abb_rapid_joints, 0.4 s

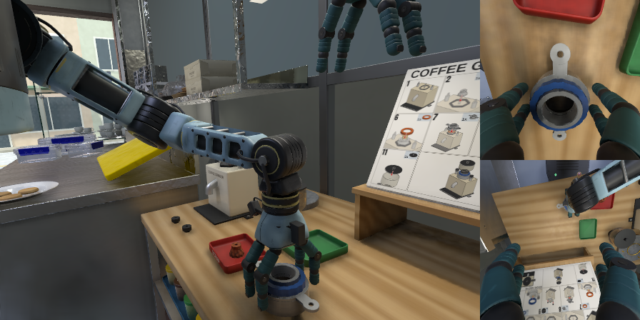R joints 98 12 -74 57 -93 109 136, 564 -79 389, 0 0 -100, 0 100 0, 112, tips 19 -66 131, 19 66 131, -19 66 131, -19 -66 131. L joints 54 5 -79 68 -126 83 71, 459 -19 30, 0 1 -100, 99 15 0, 92, tips 19 54 131, 19 -54 131, -19 -54 131, -19 54 131. Torso joints 739. Base. Camera 256 -387 324, 35 92 -18, 93 -36 -6
T_ROB_R: MoveAbsJ [98.3,11.8,-74.3,57.0,-92.8,109.0,135.8], vmax, fine, tool0;
T_ROB_R: g_MoveTo 111.7;
T_ROB_R: Set_thumb [18.6,-65.8,131.2];
T_ROB_R: Set_index [18.6,65.7,131.2];
T_ROB_R: Set_middle [-18.6,65.7,131.2];
T_ROB_R: Set_ring [-18.6,-65.7,131.2];
T_ROB_L: MoveAbsJ [53.6,5.1,-79.2,68.0,-126.3,82.8,70.7], vmax, fine, tool0;
T_ROB_L: g_MoveTo 92.3;
T_ROB_L: Set_thumb [19.0,54.3,130.9];
T_ROB_L: Set_index [18.6,-54.2,131.3];
T_ROB_L: Set_middle [-18.6,-54.1,131.2];
T_ROB_L: Set_ring [-18.6,54.4,131.3];
Set_torso [738.5];
Set_base [0.0,0.0,0.0];

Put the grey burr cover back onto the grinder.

T_ROB_L: MoveAbsJ [53.3,5.0,-79.5,67.6,-126.6,82.1,70.6], vmax, fine, tool0;
T_ROB_L: g_MoveTo 79.3;
T_ROB_L: Set_thumb [19.0,42.3,130.9];
T_ROB_L: Set_index [18.6,-43.2,131.3];
T_ROB_L: Set_middle [-18.6,-42.1,131.2];
T_ROB_L: Set_ring [-18.6,43.4,131.3];
Set_base [-0.1,0.0,0.0];
